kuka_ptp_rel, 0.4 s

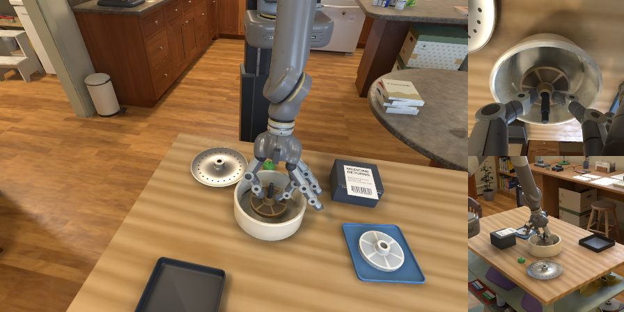R joints 7 49 -1 111 -15 6 -70, 612 -83 79, 25 -7 -97, 26 97 0, 24, tips 0 -26 174, 30 122 159, 0 21 176, -30 118 163. Torso joints 893. Base. Camera 1043 -203 594, -75 4 -66, 5 100 0

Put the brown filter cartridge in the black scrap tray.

PTP_REL {A1 -0.06, A2 0.14, A3 -0.05, A4 -0.05, A5 0.03, A6 -0.10, A7 0.07}
GRIP(34.3)
SET_thumb({thumb_x 0.0, thumb_y 3.0, thumb_z -0.3})
SET_middle({middle_x 0.0, middle_y -2.1, middle_z -0.1})
SET_ring({ring_x 0.0, ring_y 1.2, ring_z -1.3})
